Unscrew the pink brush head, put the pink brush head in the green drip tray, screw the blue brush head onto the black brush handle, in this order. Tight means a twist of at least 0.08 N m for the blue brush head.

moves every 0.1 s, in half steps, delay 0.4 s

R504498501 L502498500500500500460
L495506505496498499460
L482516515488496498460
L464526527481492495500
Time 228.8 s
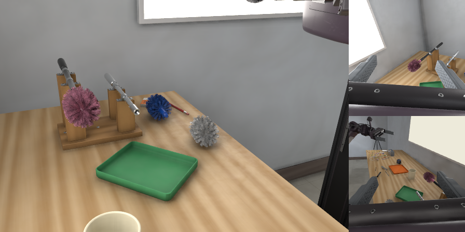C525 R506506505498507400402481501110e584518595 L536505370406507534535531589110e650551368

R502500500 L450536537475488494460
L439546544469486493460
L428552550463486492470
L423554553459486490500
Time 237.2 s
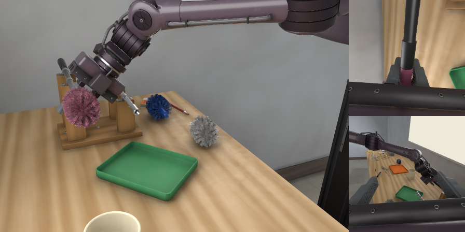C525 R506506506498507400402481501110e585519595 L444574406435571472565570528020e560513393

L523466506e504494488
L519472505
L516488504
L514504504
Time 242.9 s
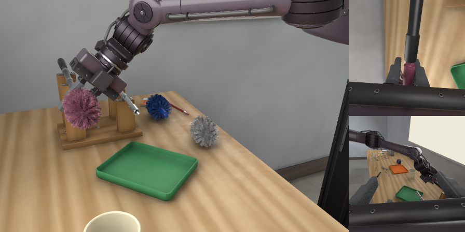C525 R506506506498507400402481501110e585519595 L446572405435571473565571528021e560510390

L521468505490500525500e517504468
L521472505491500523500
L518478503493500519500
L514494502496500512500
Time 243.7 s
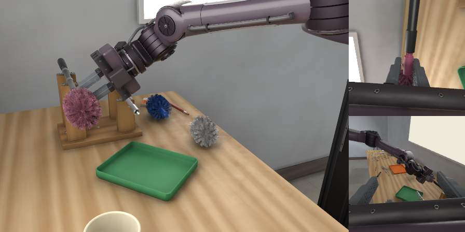C525 R506506506498507400402481501110e585519595 L451566407421551467547586520020e566511379

L483516489
L485516492
L489514492500500500500
L497508495
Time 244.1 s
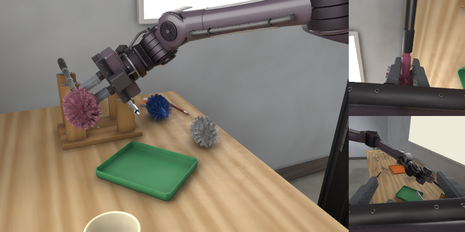C525 R506506506498507400402481501110e585518595 L450568406420550466545587520020e566512379

hold
hold
L500494498
L497486495
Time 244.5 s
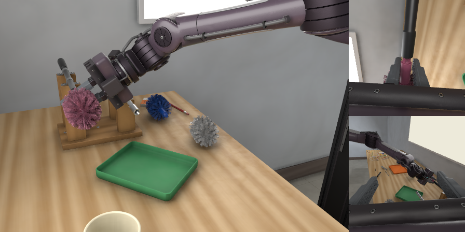C525 R506506506498507400402481501110e585518595 L446570404420549466545587520020e564512382

L500484498
L508488501
L510486503
L512484504
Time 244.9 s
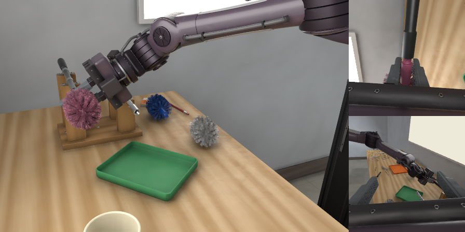C525 R506506506498507400402481501110e585518595 L446570404420550466546587520020e564512382

hold
hold
hold
hold
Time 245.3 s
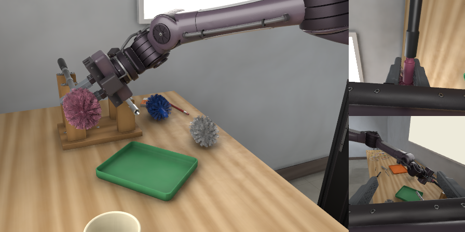C525 R506506505498507400402481500110e585519595 L447569404420550466546587519021e564512382

L504496501500500500505
L508500501
L516496504
L521490507
L516492502
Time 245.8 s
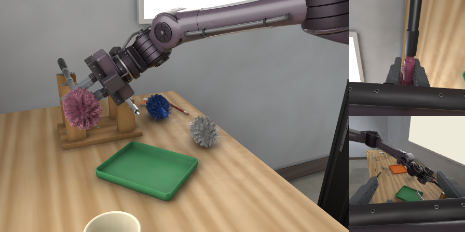C525 R506506506498507400402481500110e585519595 L447569405420550466546587519021e565511381

hold
hold
L504502499500500500492
hold
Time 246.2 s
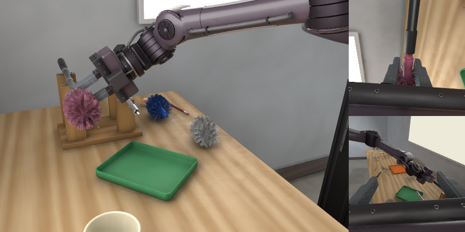C525 R506506506498507400402481501110e585519595 L450567406420550466546587519026e565511380

hold
hold
L502498498500500500492
hold
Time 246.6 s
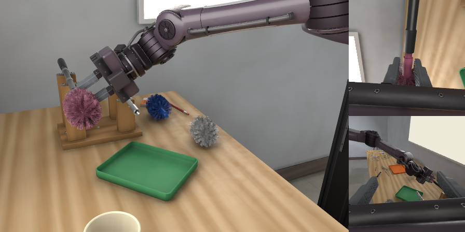C525 R506506506498507400402481501110e585518595 L450567406420550466546587519026e566511379

hold
hold
L502498498500500498494
L502500498506500487500
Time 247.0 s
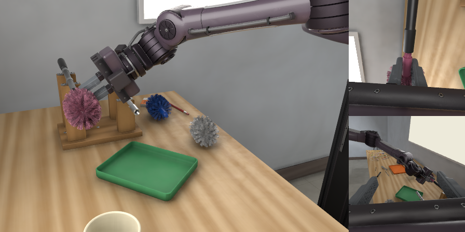C525 R506506506498507400402481500110e585518595 L450567406420550466546587519015e566511379

L503500496512500473500
L505500497515500468500
L505500497515500468500
L505500495513500468500
L505500495513500468500
R504498499 L505500495512500473500
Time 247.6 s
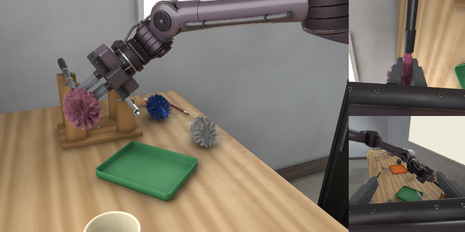C525 R506506506498507400402481501110e585518595 L450568406426560469555580523015e564511381

L505500495509500479500
L503498492507500481500
L505500493504500486500e485478577
L505500493501500494500e494492542
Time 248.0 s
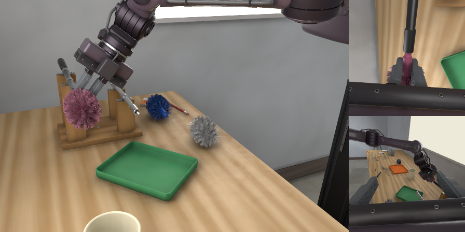C525 R506506506498507400402481501110e585518595 L451568406442578476572563530015e559508392

Le497498520
hold
hold
L505498491
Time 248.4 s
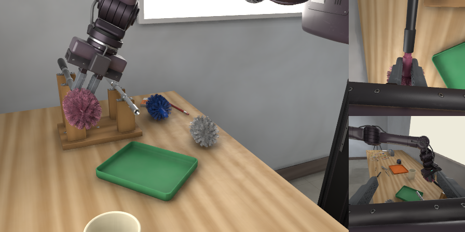C525 R506506506498507400402481501110e585518595 L451569406457589483582546535015e555502406

L506498489
hold
hold
hold
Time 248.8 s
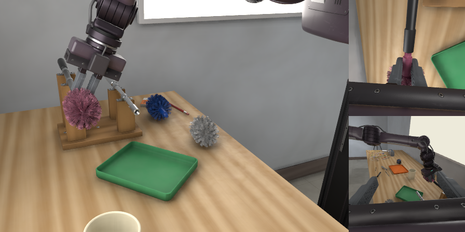C525 R506506506498507400402481500110e585518595 L451569406458589483582545535015e555502408

L505498491498500502511
hold
hold
hold
L507498497
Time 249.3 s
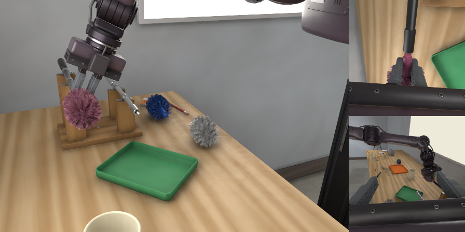C525 R506506506498507400402481501110e585518595 L451569406458589483582545535015e555502407

hold
L504494499497500506500
L502494500494500515500e510510459
R505498497 L504498503493500519500
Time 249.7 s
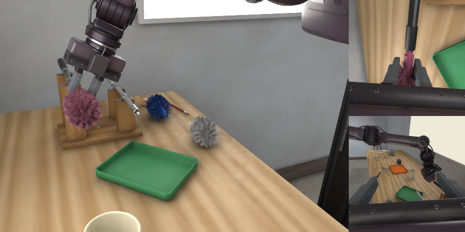C525 R506506505498507400402481500110e585518595 L451569405458589482582545535026e555503406

L504500503491500523500
L502498500488500529500
L502498500487500532500
L500496500487500534500
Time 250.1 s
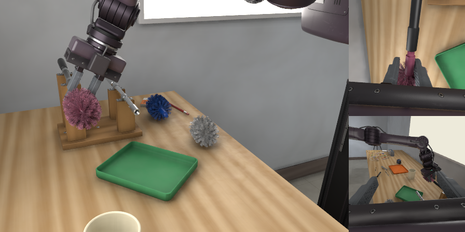C525 R506506506498507400402481501110e585519595 L451568405453586480579551534026e556504400

L500496498487500534500
L500496498485500534500
L502496498488500529500
L502496498494500515500
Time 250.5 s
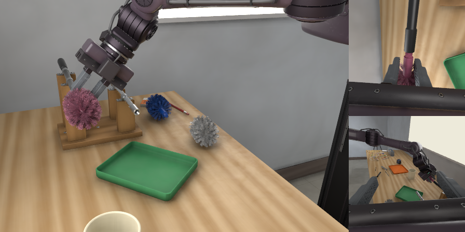C525 R506506506498507400402481501110e585519595 L450568406437572473567569528026e561508387

hold
R506498499
L504498499500502500492
L504498499
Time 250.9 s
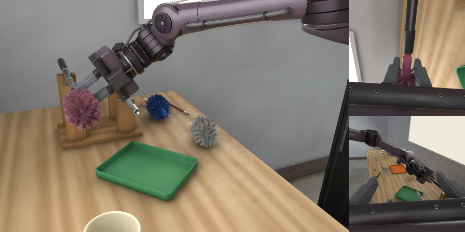C525 R506506506498507400402481501110e585519595 L450568406421552466548586520026e565510380

L502498498
hold
hold
hold
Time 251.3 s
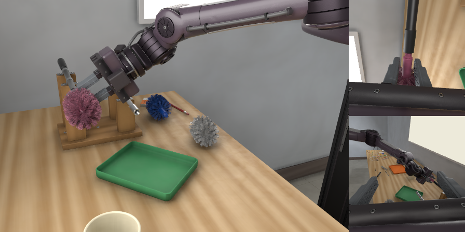C525 R506506506498507400402481501110e585519595 L450567406420550466546587519026e565509380

hold
L504498499502500500492
hold
hold
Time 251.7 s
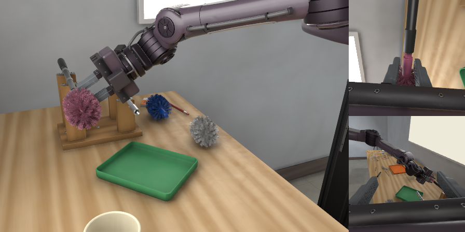C525 R506506506498507400402481501110e585519595 L450567406420550466546587519019e565509380

L502498498503500496500
L504498499506500485494
L505500497512500473500
L505500497513500470500
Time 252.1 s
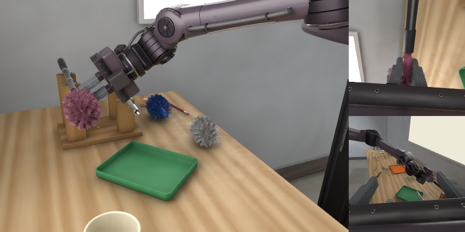C525 R506506506498507400402481501110e585519595 L450568406420550466546586520015e565509380

L507500497513498470500
L505500497513498470500
L505500497513500470500
L505498497513500470500
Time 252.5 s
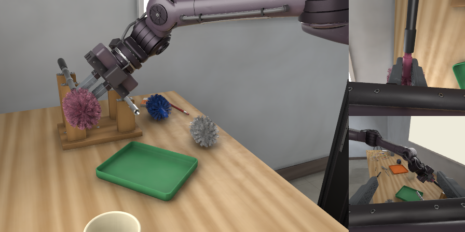C525 R506506506498507400402481501110e585519595 L450568406429563470558577525015e564509382

L508500499512500475500
L510500501506500487500
hold
hold
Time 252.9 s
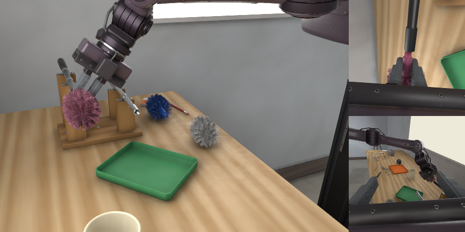C525 R506506506498507400402481501110e585519595 L451568405444579476573561531015e559506391

hold
L513500484
L526506476500500502500
L544524488499500504500
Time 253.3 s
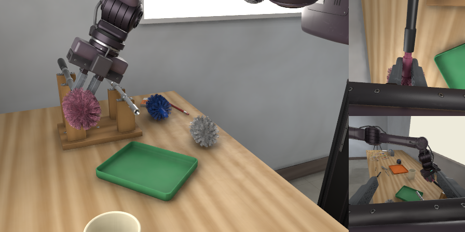C525 R506506506498507400402481501110e585519595 L451569406454587480580550534015e556503401

L561542509497500508500
L575558525497500510500
L584566533496500512500
L584568535494500511500
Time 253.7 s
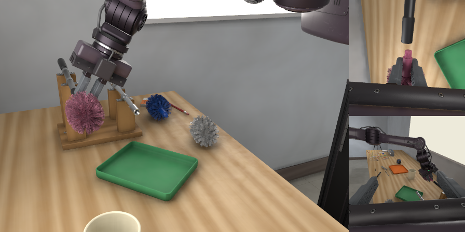C525 R506506506498507400402481501110e585519595 L453569403453586480579551534015e558504394

L580566532494500511500
L565554526497500510500
L550544518499500508500
L531538511
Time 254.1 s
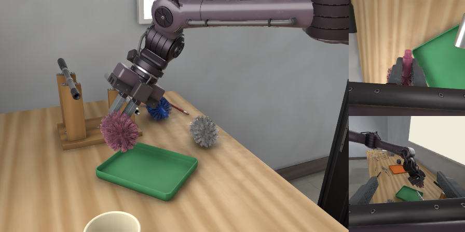C525 R506506506498507400402481501110e585519595 L471584408446581477575558532015e567514378

L516534504
L506530501
L502528500
L502516500
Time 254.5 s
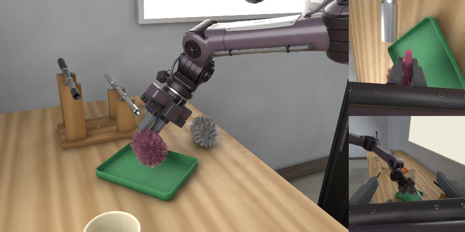C525 R506506506498507400402481500110e585519595 L484596414441577475570564531015e573521373

hold
hold
hold
L502498498498500502522
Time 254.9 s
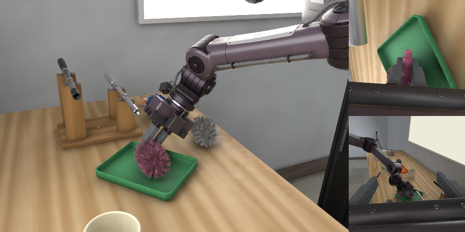C525 R506506506498507400402481501110e585519595 L485602414441577475571564531015e573523373

hold
L502498498500500500500
hold
hold
hold
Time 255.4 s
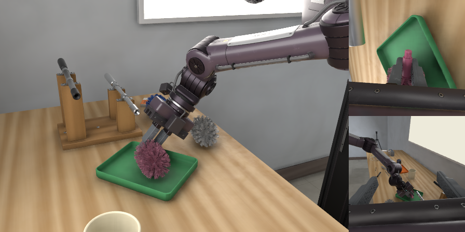C525 R506506506498507400402481501110e585519595 L485602414441576475570564530015e573523374

Le504510503
Le510522501
Le516530500
Le518534503
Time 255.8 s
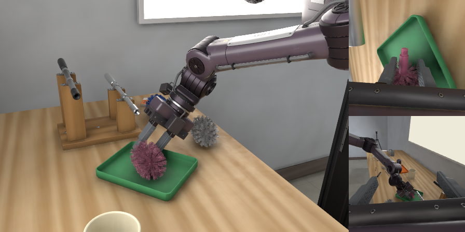C525 R506506506498507400402481501110e585519595 L485602414441576475570564530037e573523374

L502498500e518534503
L508490503e516526500
L519472505e513512496
L525454508
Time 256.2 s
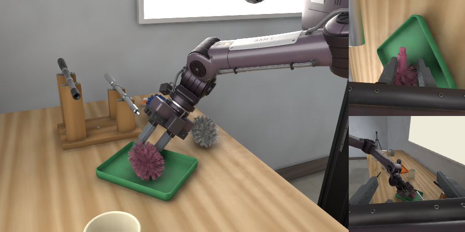C525 R506506506498507400402481501110e585518595 L485602414441577475570564530037e576527373

L529442510
L526442516508490503500
L518456527521472509500
L514470539532458513500
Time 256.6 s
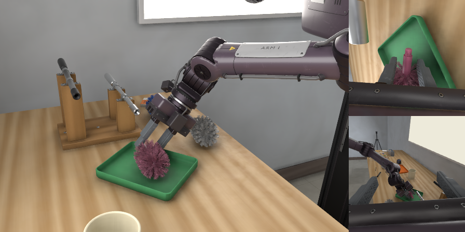C525 R506506506498507400402481501110e585518595 L487600415441577475570564530037e580533372

L515476547540448516500
L517480551546442519500e515564561
L517482551545440521500e521560560
L517484551545440521500
